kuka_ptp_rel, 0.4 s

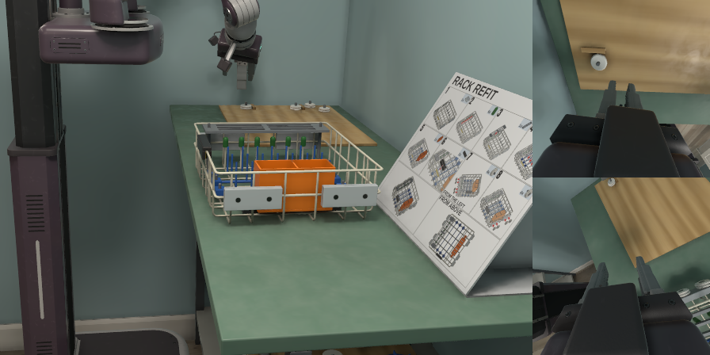R joints 4 -18 87 87 71 48 -137, 333 -51 200, 10 70 -71, 95 -28 -14, 52. L joints 25 33 42 85 3 20 -36, 402 346 95, 1 -2 -100, -13 -99 2, 20. Torso joints 876. Base. Camera 93 -1662 459, 19 93 -31, 98 -18 4

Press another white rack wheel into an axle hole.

R: PTP_REL {A1 -18.15, A2 6.00, A3 1.89, A4 -12.23, A5 7.33, A6 -1.20, A7 -3.75}
L: PTP_REL {A1 4.59, A2 9.51, A3 -2.87, A4 -9.07, A5 -0.12, A6 2.14, A7 2.88}
